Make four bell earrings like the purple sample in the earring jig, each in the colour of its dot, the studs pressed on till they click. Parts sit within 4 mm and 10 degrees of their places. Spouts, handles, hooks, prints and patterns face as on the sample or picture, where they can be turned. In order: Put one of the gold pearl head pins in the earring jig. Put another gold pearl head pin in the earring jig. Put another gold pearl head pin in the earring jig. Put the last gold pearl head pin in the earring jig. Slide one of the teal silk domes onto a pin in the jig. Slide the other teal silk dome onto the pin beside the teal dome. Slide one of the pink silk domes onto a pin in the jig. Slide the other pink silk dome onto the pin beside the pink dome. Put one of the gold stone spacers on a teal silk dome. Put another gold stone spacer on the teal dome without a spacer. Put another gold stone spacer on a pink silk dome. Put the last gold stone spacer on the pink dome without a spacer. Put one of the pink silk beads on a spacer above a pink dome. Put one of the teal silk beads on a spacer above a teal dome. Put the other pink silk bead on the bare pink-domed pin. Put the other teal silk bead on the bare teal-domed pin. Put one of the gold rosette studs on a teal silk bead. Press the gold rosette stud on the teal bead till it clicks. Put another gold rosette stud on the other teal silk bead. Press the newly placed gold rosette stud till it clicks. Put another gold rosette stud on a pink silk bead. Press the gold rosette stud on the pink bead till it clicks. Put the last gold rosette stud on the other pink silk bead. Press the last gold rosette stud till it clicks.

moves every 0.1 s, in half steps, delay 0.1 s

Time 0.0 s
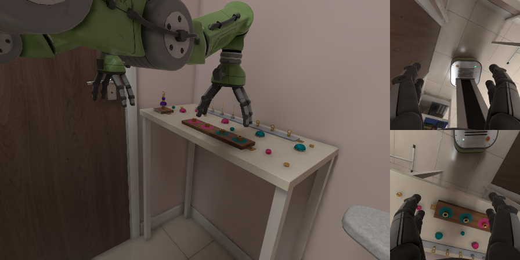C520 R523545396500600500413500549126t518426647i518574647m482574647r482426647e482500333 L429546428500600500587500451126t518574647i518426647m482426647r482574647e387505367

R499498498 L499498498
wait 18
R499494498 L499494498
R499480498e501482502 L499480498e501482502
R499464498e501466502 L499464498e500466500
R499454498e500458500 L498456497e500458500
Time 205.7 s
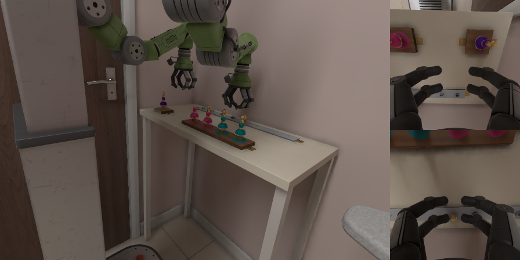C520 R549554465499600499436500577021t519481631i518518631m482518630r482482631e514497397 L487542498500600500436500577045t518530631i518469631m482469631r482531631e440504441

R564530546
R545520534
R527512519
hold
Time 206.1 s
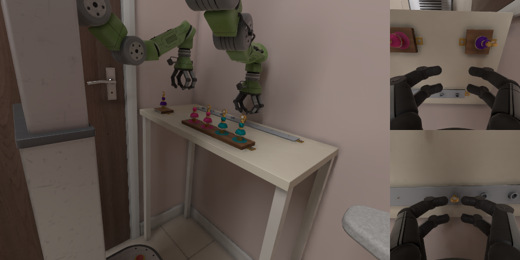C520 R563561475499600499436500577021t519481631i518518631m482518630r482482631e525486409 L487542498500600500436500577045t518530631i518469631m482469631r482531631e439504441

R502500499
hold
hold
hold
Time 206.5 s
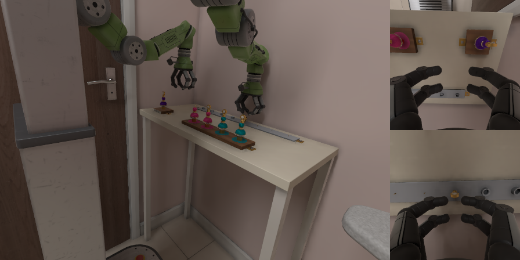C520 R564562476500600500436500577021t519481631i518518631m482518630r482482631e526484411 L486542497500600500436500577045t518530631i518469631m482469631r482531631e439504441

hold
R498506497
R497514495
R497518495
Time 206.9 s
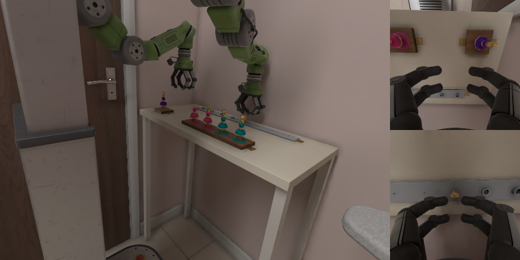C520 R564563476500600500436500577021t519481631i518518631m482518630r482482631e526484411 L486542498500600500436500577045t518530631i518469631m482469631r482531631e440504441

R498518497t500503500i500497500m500498500r500503500
R499514498t500505500i500495500m500495500r500505500
R498510497i500495500
Rt500504500i500494500m500495500r500505500
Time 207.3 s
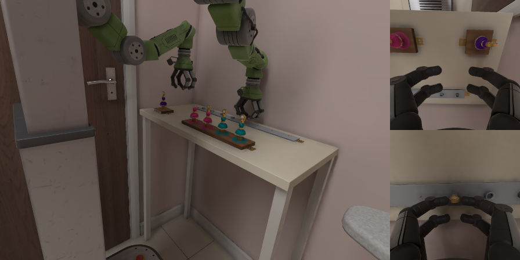C520 R564567476500600500436500577016t519484631i518516631m482517630r482484631e527483412 L486542497500600500436500577045t518530631i518469631m482469631r482531631e439504441

Rt500498499i500500499m500495500r500505500
Rm500495500r500505500
Rm500495500r500505500
Rm500495500r500505500
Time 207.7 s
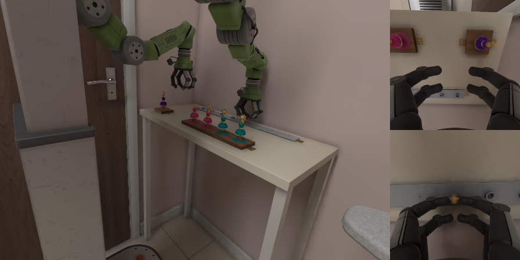C520 R564567476500600500436500577015t519484630i518514631m482511630r482489631e527482412 L486542497500600500436500577045t518530631i518469631m482469631r482531631e439504441

Rt500500501m500495500r500505500
R500498496t500503500i500498499m500499499r500502499
Rt500505499i500494498m500496497r500505497
Rt500507497i500491496m500493495r500508494
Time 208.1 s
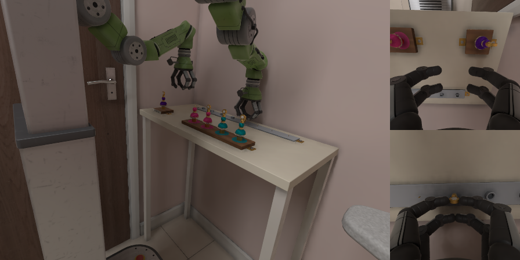C520 R564567476500600500436500577015t519484630i518515630m482507631r482493631e527482412 L486542498500600500436500577045t518530631i518469631m482469631r482531631e439504441

Ri500491496
R498496497t500506497i500491496m500492496
R498490497r500507496
R498478497
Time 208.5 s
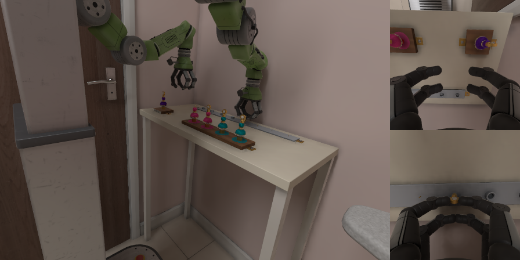C520 R564567476500600500436500577012t519486630i518514630m482506630r482494630e527482412 L486542498500600500436500577045t518530631i518469631m482469631r482531631e439504441

R495462496
R490448494
R472446488
R452448481
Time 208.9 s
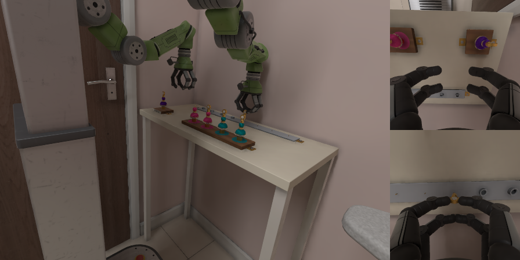C520 R563559476500600500436500577012t519486630i518514630m482506630r482494630e525485410 L486542498500600500436500577045t518530631i518469631m482469631r482531631e439504441

R432458475
R416466470
R409474470
R406476469
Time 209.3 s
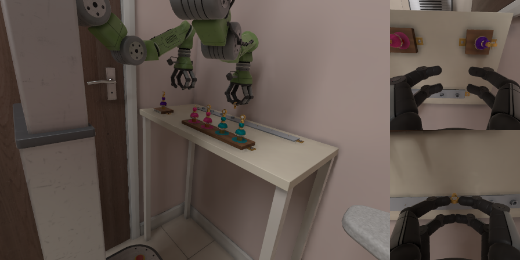C520 R548550471501600501436500577012t519486630i518514630m482506630r482494630e516494402 L486542497500600500436500577045t518530631i518469631m482469631r482531631e439504441

R406476469
R406476469
R406478469
R406478469
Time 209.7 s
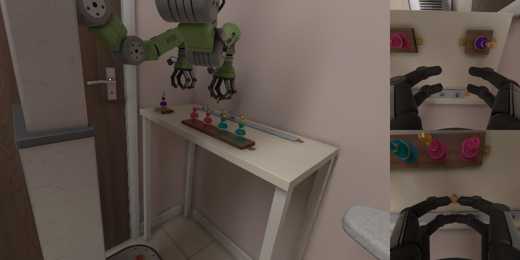C520 R528545465501600501436500577012t519486630i518514630m482506630r482494630e505499394 L486542497500600500436500577045t518530631i518469631m482469631r482531631e440504441

R411482471
R419488473
R440500480
R460510486
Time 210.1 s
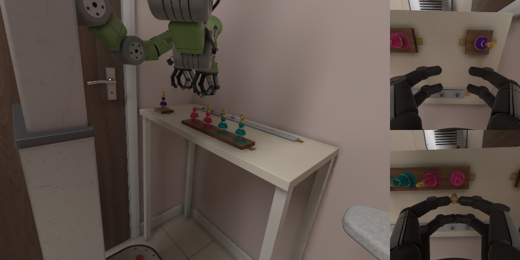C520 R510542459501600501436500577012t519486630i518514630m482506630r482494630e498501387 L486542497500600500436500577045t518530631i518469631m482469631r482531631e440504441

R479514491
R493512495
R498508497
R501502497
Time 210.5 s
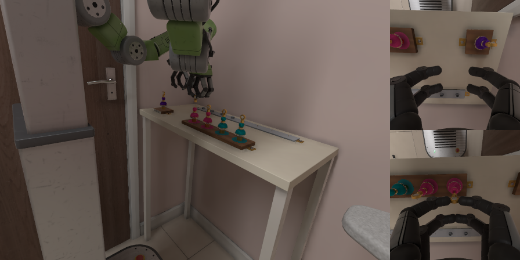C520 R506545458500600500436500577012t519486630i518514630m482506630r482494630e496503385 L486542498500600500436500577045t518530631i518469631m482469631r482531631e440504441

hold
hold
hold
R501506497
R501512497
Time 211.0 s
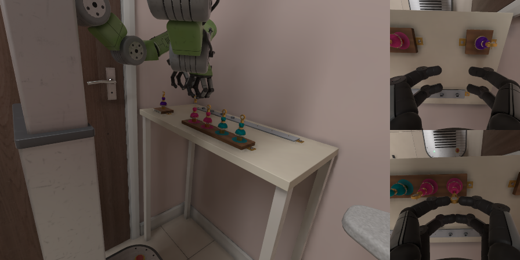C520 R506545458500600500436500577012t519486630i518514630m482506630r482494630e496503385 L486542497500600500436500577045t518530631i518469631m482469631r482531631e440504441

R501512497
R499510498
R499510498
R499508498
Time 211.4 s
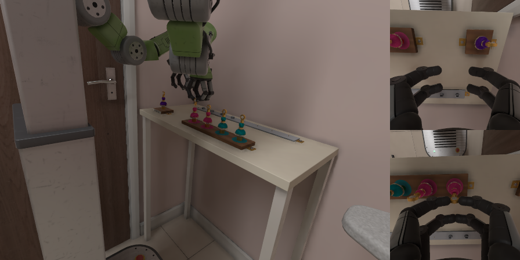C520 R506548458500600500436500577012t519486630i518514630m482506630r482494630e496505384 L486542498500600500436500577045t518530631i518469631m482469631r482531631e440504441

R500506496
R500506496
hold
hold
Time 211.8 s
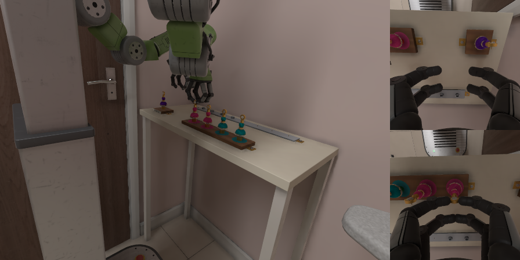C520 R506550458500600500436500577012t519486630i518514630m482506630r482494630e496505384 L486542498500600500436500577045t518530631i518469631m482469631r482531631e440504441

hold
R499500498t500503499i500495498m500496498r500504498
Rt500501500i500499500m500499500r500501500
Rt500499500i500501500m500501500r500499500
Rt500498500i500502500m500502500r500498500
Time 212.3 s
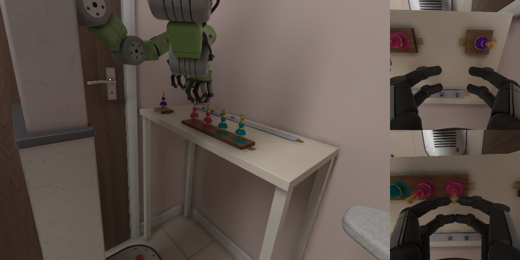C520 R506550458500600500436500577012t519485631i518514631m482506630r482494630e495505384 L486542498500600500436500577045t518530631i518469631m482469631r482531631e440504441

R501498497t500497499i500502499m500502499r500498499
R501496497t500497500i500503500m500503500r500497500
R501492497t500497500i500504500m500505500r500495500
R500488496t499506501i500497501m500498501r500502501
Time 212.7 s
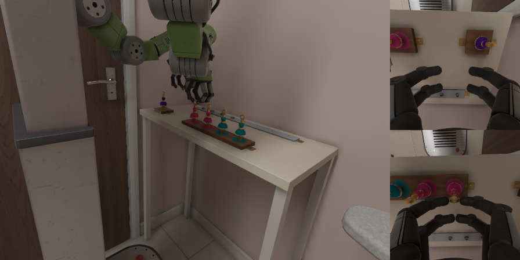C520 R506549458500600500436500577018t519482630i518516630m482509630r482492630e496505384 L486542498500600500436500577045t518530631i518469631m482469631r482531631e440504441

R500484496t499508500i500495500m500496500r500504500
R501484497m500496500r500505500
R499488498t500505500i500495500m500495500r500504500
R499494498t500504500i500495500r500503500
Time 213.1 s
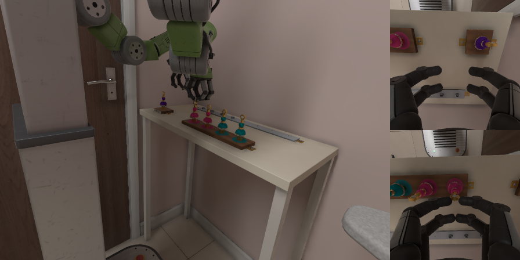C520 R506547458500600500436500577009t518489631i518513631m482507630r482493631e496504384 L486542497500600500436500577045t518530631i518469631m482469631r482531631e440504441

R499500498t500504500i500495500m500497500
R501504497t500504500i500495500
R500508496t500504500i500495500
R500512496t500504497i500493496m500491495r500509495
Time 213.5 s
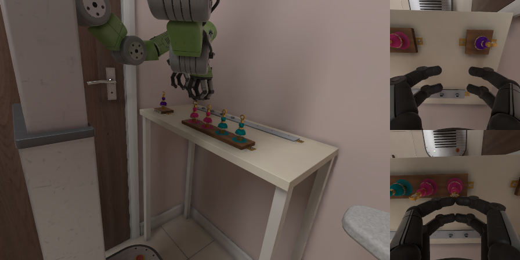C520 R506547458500600500436500577000t518493631i518508631m482506632r482493632e496504384 L486542498500600500436500577045t518530631i518469631m482469631r482531631e440504441

R500518496t500510492i500484488m500481487r500519487
R500522493t500515487i500476480m500473477r500527477
R500524493t500517488i500474480m500472475r500529475
R500526493t500516489r500528476
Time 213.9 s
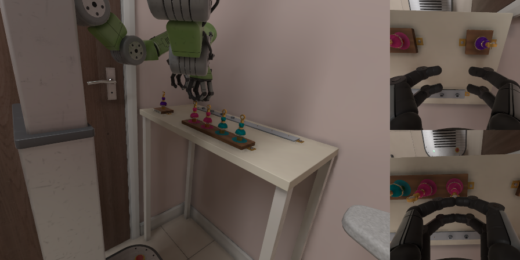C520 R506548458500600501436499577000t518495628i518507628m482505631r482495631e496505384 L486542497500600500436500577045t518530631i518469631m482469631r482531631e440504441

R500524493i500475482
hold
R500516493i500475483
R501506495t500515491m500473477r500527476
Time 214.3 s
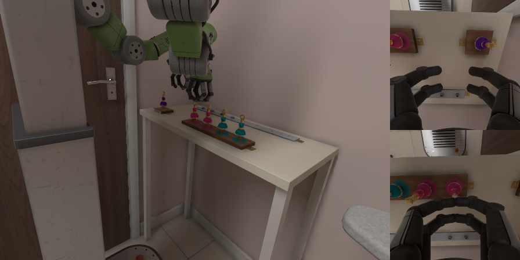C520 R506548458499600501436499577000t518496627i518506627m482505630r482495631e496505384 L486542497500600500436500577045t518530631i518469631m482469631r482531631e440504441

R500498496t500509495i500483489m500481484r500519484
R500492496t500496500i500498498m500498495r500502495
R498490497t500487504i500510502m500511500r500489500
Rt500487504i500512502m500513501r500488501
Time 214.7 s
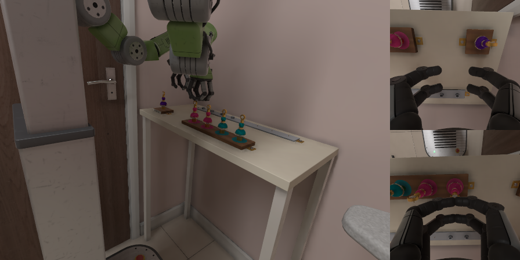C520 R506547458499600500436500577000t518494628i518506628m482506629r482494629e496505384 L487542498500600500436500577045t518530631i518469631m482469631r482531631e440504441

R498500497t500491502
R501508497
R501510497
R501510497t500506500i500497500m500497500r500503500
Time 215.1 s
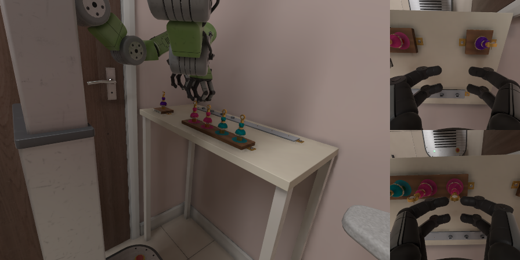C520 R506548458500600500436500577019t518482630i518517630m482517631r482483631e496505384 L486542497500600500436500577045t518530631i518469631m482469631r482531631e440504441

R499510498t500507500i500495500m500495500r500505500
Rm500495500r500505500
Rt500499500i500500501m500495500r500505500
R500502496m500495500r500505500
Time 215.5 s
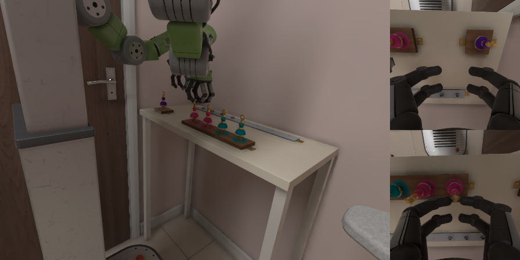C520 R506549459500600500436500577012t518487631i518516631m482513631r482488631e496506384 L486542498500600500436500577045t518530631i518469631m482469631r482531631e440504441

Rm500495500r500505500
Rm500495500r500505500
Rm500495500r500505500
Rt500504498i500493497m500495497r500505497
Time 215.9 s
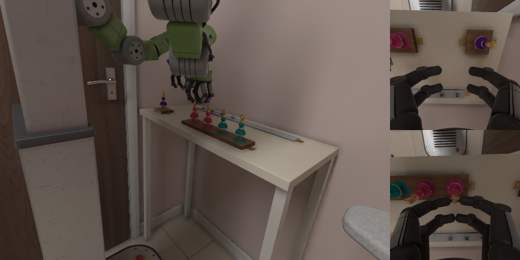C520 R506550458500600500436500577014t518486631i518516631m482508631r482493631e496506384 L486542497500600500436500577045t518530631i518469631m482469631r482531631e440504441

Rt500511494i500482490m500485489r500515489
Rt500516489i500475482m500478481r500522480
Rt501517489r500522482
R501498497t501518488i500474481m500478483r500523482
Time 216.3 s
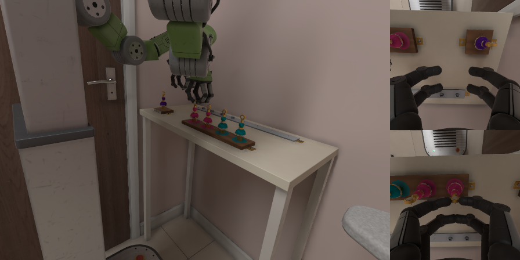C520 R506550458500600500436500577012t518487630i518514631m482505629r482495629e496506384 L486542497500600500436500577045t518530631i518469631m482469631r482531631e440504441

R501492497t501515491i500477486m500482488r500519487
R499486498t499513493i500481489m500485491r500516490
R499486498t499511493i500483490m500487492r500513491
R498490497t499510494i500485491m500489493r500511493
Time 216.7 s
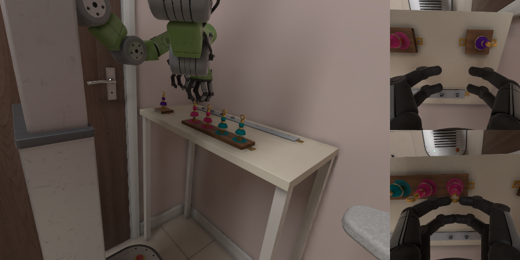C520 R506548458500600500436500577011t519487631i518515631m482506629r482495629e496505384 L486542498500600500436500577045t518530631i518469631m482469631r482531631e440504441

Rt500509494i500486492m500490494r500510493
Rt500508495i500487493m500491495r500509494
Ri500488493r500509495
Rt500507496i500489494m500492496r500508495
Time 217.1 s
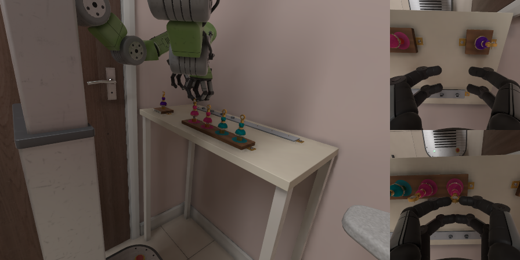C520 R506547458500600500436500577012t518487631i518515631m482506629r482495630e496505384 L486542497500600500436500577045t518530631i518469631m482469631r482531631e440504441

hold
Rm500493496
Rr500508495
Rt501506496
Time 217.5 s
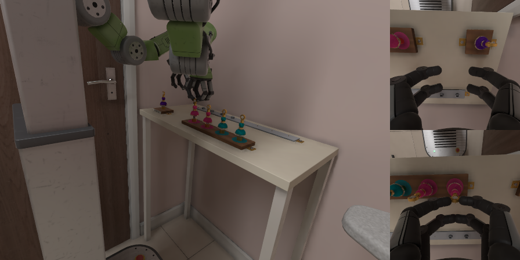C520 R506547458500600500436500577012t518487631i518515631m482506629r482495630e496505384 L486542498500600500436500577045t518530631i518469631m482469631r482531631e440504441

Ri500490495r500507496
hold
hold
hold
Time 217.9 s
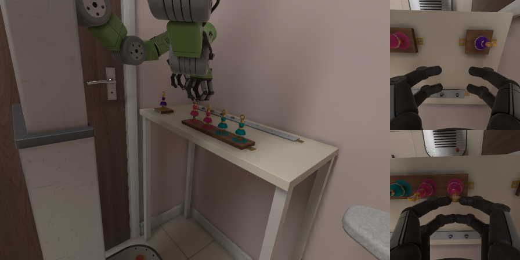C520 R506547458500600500436500577012t519487631i518515631m482506629r482495630e496505384 L486542498500600500436500577045t518530631i518469631m482469631r482531631e440504441

R501504497
R501508497t500505497i500492496m500495497r500506497
R499510498t500502499i500497499m500498499r500502499
R498508497t500499500i500501500m500501500r500499500
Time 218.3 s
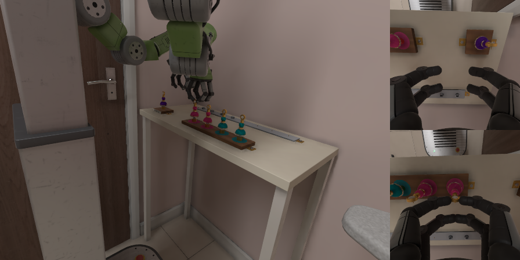C520 R506549458500600500436500577012t519487631i518515631m482506629r482495630e496505384 L486542498500600500436500577045t518530631i518469631m482469631r482531631e440504441

R498504497t500498500
Rt500498500i500502500m500501500r500498500e500484500
R501500497t500497500i500503500m500502500r500498500
R501496497t500494500i500506500m500507500r500493500
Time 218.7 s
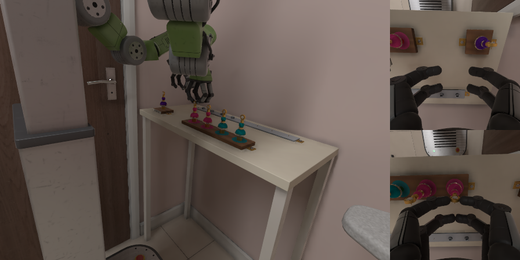C520 R506550458500600500436500577015t519485631i518516632m482508630r482492630e495505384 L486542498500600500436500577045t518530631i518469631m482469631r482531631e440504441

R501488497t500495500i500505499m500510500r500490500
R501478497t500501499i500500499m500506500r500494500
R503464494t499498499i500503499m500508500r500492500
R507452489t499492501i500508500m500511501r500489500
